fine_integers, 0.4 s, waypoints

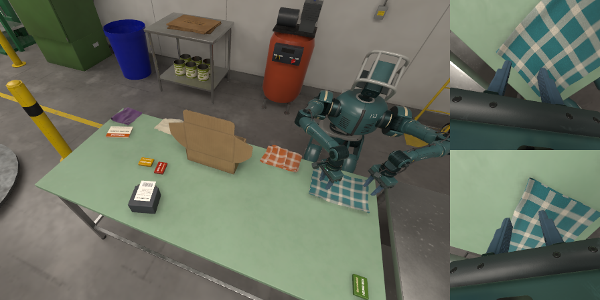R 593 -131 943, 4 7 -100, -82 -57 -7, 44. L 545 82 938, 14 -10 -98, -82 -57 -6, 44. Base. Camera 1364 -392 1857, -64 -22 -74, -36 93 2
59335,-13065,94295,-27231,14116,-32,4449,54459,8172,93754,27418,-14509,2682,4433,0,0,0

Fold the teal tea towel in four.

57857,-8913,95652,-30350,7446,-87,4449,45218,4409,94880,30114,-7605,2615,4433,0,-1,0
